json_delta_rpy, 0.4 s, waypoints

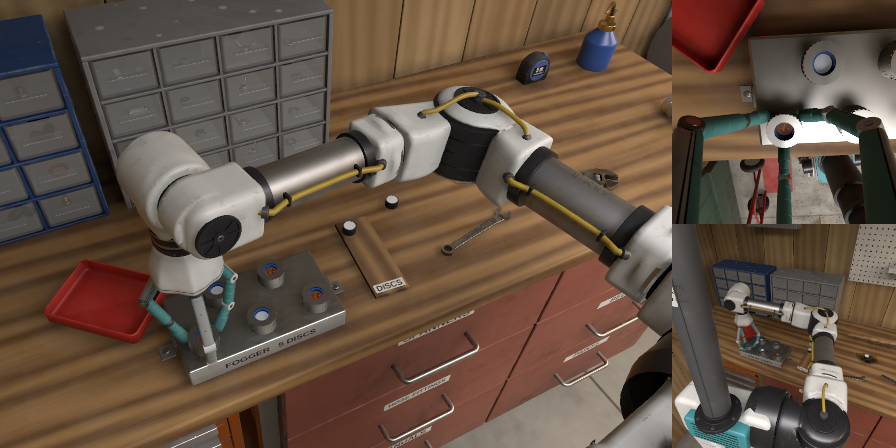R 502 199 51, 0 0 -100, -65 -76 0, 39, tips 0 -26 199, 23 13 199, -23 13 199. Camera 64 313 725, 56 -42 -72, -57 -82 4

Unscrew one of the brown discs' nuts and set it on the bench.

{"arm": {"position": {"x": -0.2, "y": 0.0, "z": 0.6}, "rotation": {"roll": -0.1, "pitch": 0.0, "yaw": -58.9}, "grip": 0.25, "thumb": {"thumb_x": 0.0, "thumb_y": -1.8, "thumb_z": 0.0}, "index": {"index_x": 2.4, "index_y": 1.6, "index_z": 0.0}, "middle": {"middle_x": -2.2, "middle_y": 1.1, "middle_z": 0.0}}}
